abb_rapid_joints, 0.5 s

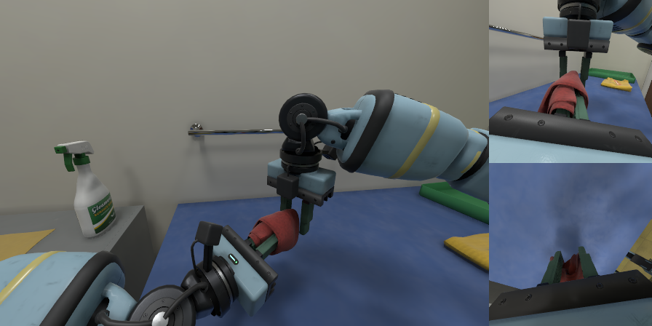R joints 149 31 -87 91 -74 105 118, 546 -156 154, 3 -4 -100, -82 -57 0, 31. L joints 137 24 -105 122 -21 -45 -75, 523 -111 156, 56 -82 8, -80 -57 -18, 5. Torso joints 216. Base. Head -8 18. Camera 265 -13 377, 94 -13 -31, -14 -99 0
T_ROB_R: MoveAbsJ [149.3,31.0,-86.8,90.9,-74.1,104.7,117.6], vmax, fine, tool0;
T_ROB_R: g_MoveTo 30.8;
T_ROB_L: MoveAbsJ [137.3,23.7,-105.3,121.8,-21.1,-45.1,-74.6], vmax, fine, tool0;
T_ROB_L: g_MoveTo 4.8;
Set_torso [216.1];
Set_base [0.0,0.0,0.0];
Set_head [-8.0,18.0];

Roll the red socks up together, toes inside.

T_ROB_R: MoveAbsJ [151.1,29.6,-85.3,84.7,-73.9,108.1,107.9], vmax, fine, tool0;
T_ROB_R: g_MoveTo 44.8;
T_ROB_L: MoveAbsJ [135.2,24.0,-103.6,121.5,-25.1,-45.9,-73.6], vmax, fine, tool0;
T_ROB_L: g_MoveTo 6.5;
Set_base [0.1,0.2,0.0];
